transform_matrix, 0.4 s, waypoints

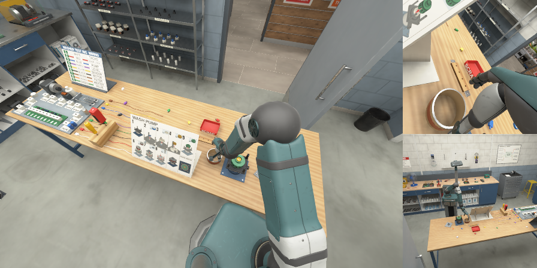R 393 380 116, 0 0 -100, 68 73 0, 96, tips 15 -12 123, 24 106 124, 6 107 125. Base. Head 35 56. Camera -2 214 915, 46 32 -83, 57 -82 0
matrix: -0.730 0.684 -0.002 0.393 0.684 0.730 -0.001 0.380 0.001 -0.002 -1.000 0.116; gripper: 0.096; thumb: 0.015 -0.012 0.123; index: 0.024 0.106 0.124; middle: 0.006 0.107 0.125
base: 0.000 0.000 0.000
head: 0.612 0.977

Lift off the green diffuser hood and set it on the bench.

matrix: -0.649 0.761 -0.004 0.403 0.761 0.649 0.000 0.313 0.003 -0.003 -1.000 0.171; index: 0.023 0.106 0.124
head: 0.611 0.976
